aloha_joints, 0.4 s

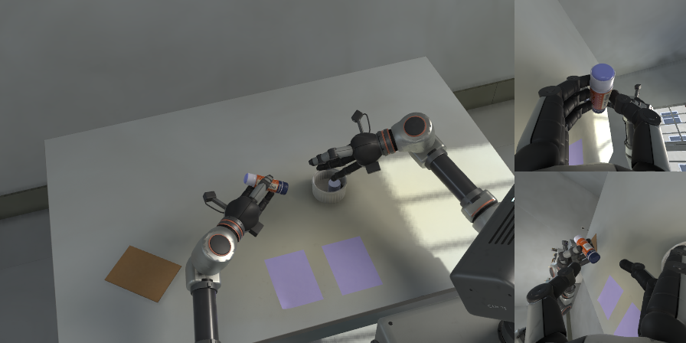R joints 47 3 -22 56 -98 68 -100, 708 54 875, 19 92 -34, 43 -39 -81, 59, tips 0 -39 144, 23 101 131, 0 37 147, -23 101 131. L joints 20 27 -13 86 -87 37 -86, 695 195 860, 73 -67 -13, -19 -37 91, 24, tips 0 21 144, 23 -18 146, 0 -20 146, -23 -17 146. Torso joints 591. Camera -269 416 2005, 66 -14 -74, -26 -96 -5
[0.346, 0.465, -0.232, 1.499, -1.517, 0.642, -1.501, 0.19, 0.000, 0.021, 0.144, 0.023, -0.018, 0.146, 0.000, -0.020, 0.146, -0.023, -0.017, 0.146, 0.813, 0.053, -0.381, 0.976, -1.717, 1.181, -1.749, 0.47, 0.000, -0.039, 0.144, 0.023, 0.101, 0.131, 0.000, 0.037, 0.147, -0.023, 0.101, 0.131, 0.591]

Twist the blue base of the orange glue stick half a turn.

[0.361, 0.462, -0.215, 1.518, -1.571, 0.596, -1.087, 0.07, 0.000, -0.009, 0.130, 0.023, -0.001, 0.139, 0.000, 0.000, 0.138, -0.023, -0.003, 0.142, 0.714, -0.087, -0.260, 0.887, -1.517, 1.127, -1.828, 0.47, 0.000, -0.040, 0.144, 0.023, 0.104, 0.128, 0.000, 0.038, 0.147, -0.023, 0.104, 0.128, 0.591]
